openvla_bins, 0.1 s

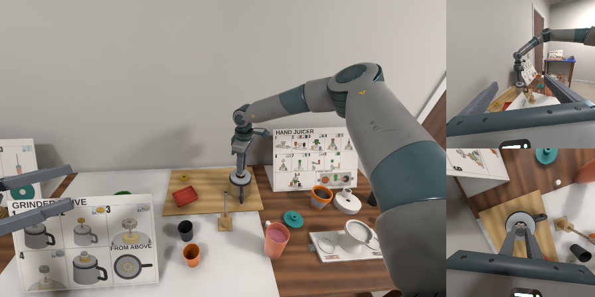R 79 90 845, 0 80 60, -41 54 -73, 25. L -355 84 432, 82 -26 51, 57 43 -70, 128. Base. Camera 726, 0 -80 -59

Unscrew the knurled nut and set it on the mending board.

128 128 128 128 128 128 0 128 128 128 128 128 128 255 128 128 128
